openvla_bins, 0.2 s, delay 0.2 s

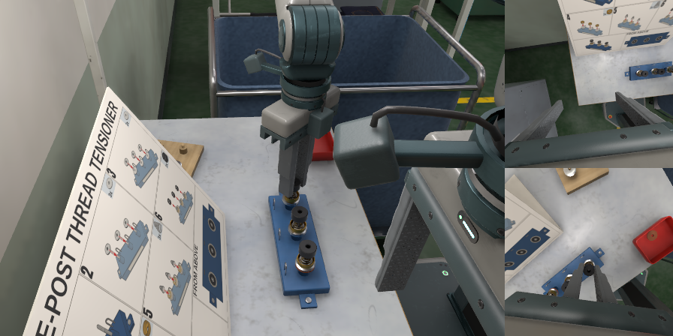R 68 25 705, -3 75 66, 68 -47 56, 25. L 129 142 313, -2 75 66, -10 -66 75, 128. Base. Camera 555, 2 -75 -66

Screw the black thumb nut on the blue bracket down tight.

128 128 128 126 186 179 0 128 128 128 128 128 128 255 128 128 128
